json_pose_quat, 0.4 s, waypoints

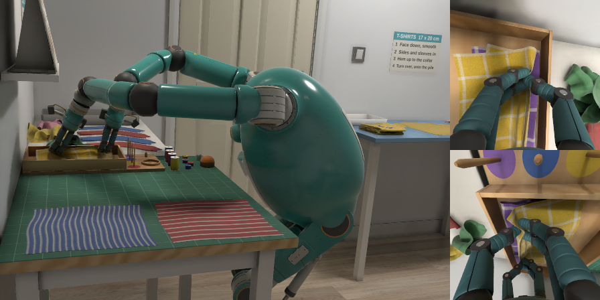R 600 3 45, 32 -7 -95, -33 93 -18, 0, tips 0 -14 143, 12 -3 144, -12 -2 145. L 745 42 47, 49 -3 -87, 32 -92 22, 0, tips 0 6 142, 12 -1 146, -12 -4 144. Base. Camera 205 1540 412, 0 -98 -22, -100 -1 6
{"right": {"position": [0.600, 0.003, 0.045], "rotation": [0.152, -0.179, 0.970, -0.062], "gripper": 0.000, "thumb": [0.000, -0.014, 0.143], "index": [0.012, -0.003, 0.144], "middle": [-0.012, -0.002, 0.145]}, "left": {"position": [0.745, 0.042, 0.047], "rotation": [0.065, 0.949, 0.184, 0.248], "gripper": 0.000, "thumb": [0.000, 0.006, 0.142], "index": [0.012, -0.001, 0.146], "middle": [-0.012, -0.004, 0.144]}, "base": [0.000, 0.000, 0.000]}

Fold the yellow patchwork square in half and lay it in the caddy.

{"right": {"position": [0.599, 0.003, 0.046], "gripper": 0.019, "thumb": [0.000, -0.019, 0.146], "index": [0.012, 0.018, 0.147], "middle": [-0.012, 0.018, 0.146]}, "left": {"position": [0.745, 0.043, 0.047], "rotation": [0.065, 0.949, 0.185, 0.248], "gripper": 0.018, "thumb": [0.000, 0.020, 0.145], "index": [0.012, -0.016, 0.147], "middle": [-0.012, -0.019, 0.147]}}
